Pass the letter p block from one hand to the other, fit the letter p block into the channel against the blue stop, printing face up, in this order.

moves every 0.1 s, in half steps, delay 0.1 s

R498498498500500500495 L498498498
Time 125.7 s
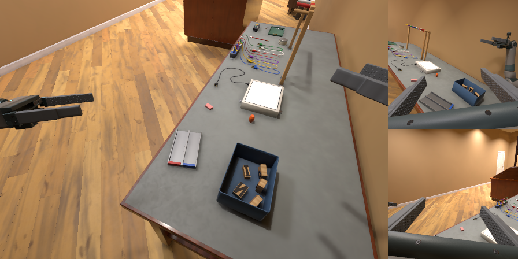C548 R572545327447507584583522551128e586616242 L427578343596507527528460413128e329642288

R496510499498504498500
R494530501491508493492
R490558502484516488500
R487582504475522486493
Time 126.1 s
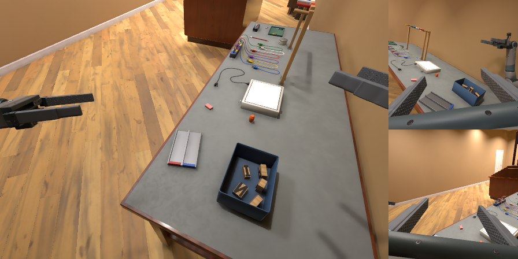C548 R572547327449510585585521548115e586617241 L427578343596507527528459413128e329642288

R485598505473528482500e503524455 L500498498
R483606505468530481492e503522457
R482610503468530481500e502518461
R484610503468530481492e504512465
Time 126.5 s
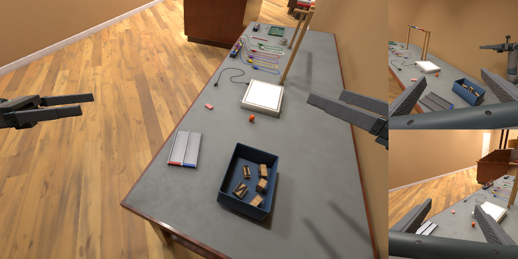C548 R569565329466529589594519530100e587621232 L427578343596507527528459413128e329642288

R484610501468530481500e503508471
R484610501468530479493e505504479
R484608501468530479500e502502488
R484608499468530479492e501500496
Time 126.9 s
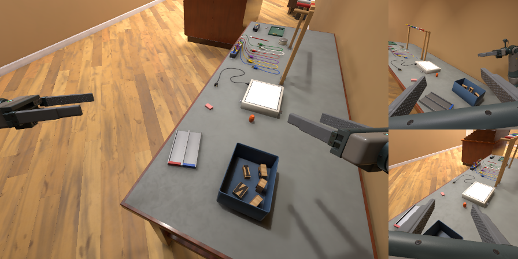C548 R567582329484547587599512511085e588623228 L427578343596507527528459413128e329642289

R486606498468530481500e497500507
R485606496468530481492e494502515
R485606496468530481500e499490518
R483606497468530481492e509474517
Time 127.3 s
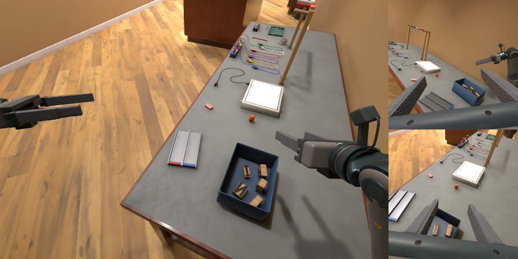C548 R565599329504562578600502494069e587623229 L427578343596507527528459413128e329642289

R483604497468530481500e517460517
R485606494468528481490e516456524
R487606496470528481500e513458530
R489608498471526483492e506466537
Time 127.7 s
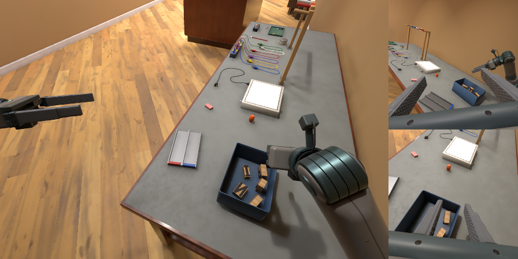C548 R562616329522573565597489479051e590617232 L427578343596507527528459413128e329642288

R497602505478520487500e508468525
R504592510485512492500e510476509
R508568509e508486497
R503540506498502498500e505494495 L499498496
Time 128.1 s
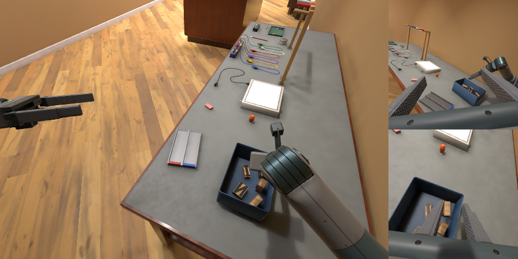C548 R562631331532577555594481471043e591613235 L427578343596507527528459413128e329642288

hold
R500504500
hold
hold
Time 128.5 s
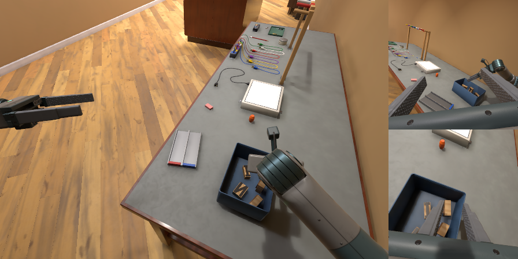C548 R563634331533577554594481471043e592612234 L427578343596507527528459413128e329642288

hold
hold
hold
R497496496
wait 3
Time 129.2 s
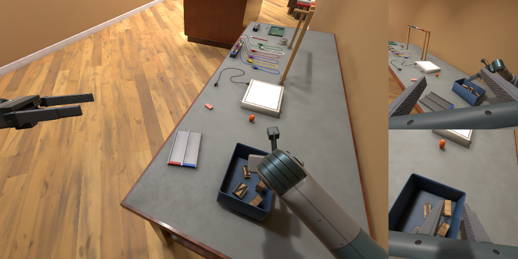C548 R562633331533577555594481471043e592612234 L427578343596507527528459413128e329642288

R500500498
R496512503
R493530507502500500497
R492550513504498499500
R493564517
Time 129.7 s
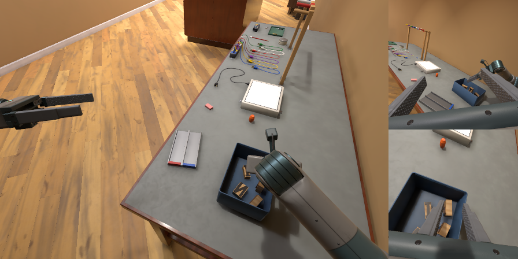C548 R562637332533577555594481471040e591614234 L427578343596507527528459413128e329642288

R499572516504498499500
R505570515504498499500
R509562517504498499500
R513550518
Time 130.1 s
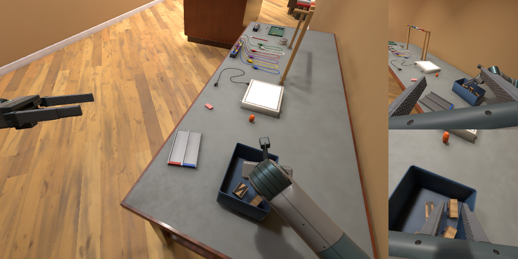C548 R562648335532576557594481472040e589619231 L427578343596507527528459413128e329642288

R511538518
R511528516
R506516511
hold
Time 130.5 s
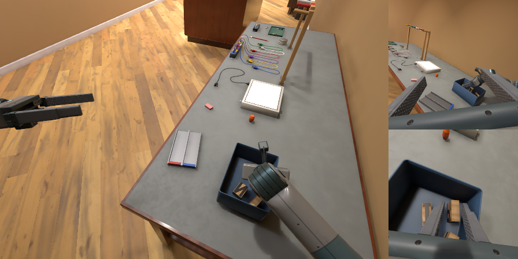C548 R564654338532575557594481472040e588621230 L427578343596507527528459413128e329642288

hold
hold
R500498498500500500460
hold
hold
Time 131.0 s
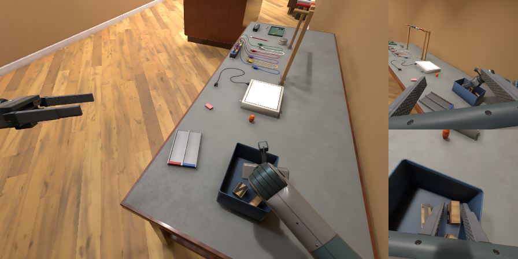C548 R564654338532575557594481472023e588621230 L427578343596507527528459413128e329642288

hold
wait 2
R500472498 L521504494501502504496
R500444498 L547512492500502510490
R500406500 L581520489501504516500
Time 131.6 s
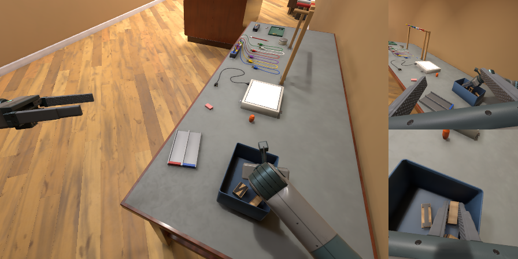C548 R564654338532575557594481472022e588621230 L427578343596507527528460413124e329642289

R500384498 L603526487499506520495
R496376499499498504500 L619530486500506522500
R490384500497494509500 L623532486500506524494
R480408501495490517500 L625534483500506524500e598480575
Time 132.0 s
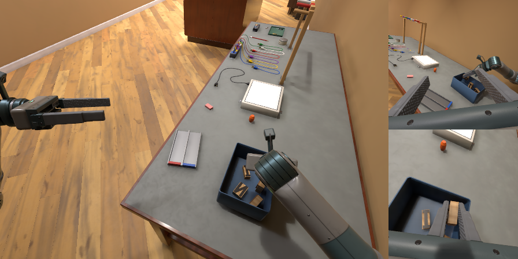C548 R564638338532576557594481472022e590615235 L441582342596516524529462412113e336639297

R470432503494486523500 L627534483500506524494
R460454503493484532500 L627532483500508524500
R454466504492480536500 L627532483500508524494
R450476502490478540500 L625532483500508524500
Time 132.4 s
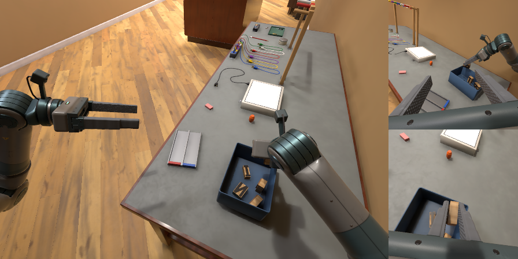C548 R560626339520580556597491478022e591610239 L461588340593529521531466411101e351636309

R450478502489478542500 L623534484500506526494
R448480503489476542500 L623534484500506526500
R448480503489476542500 L623532484500506526494
R447480501489476542500 L623532484500506524500
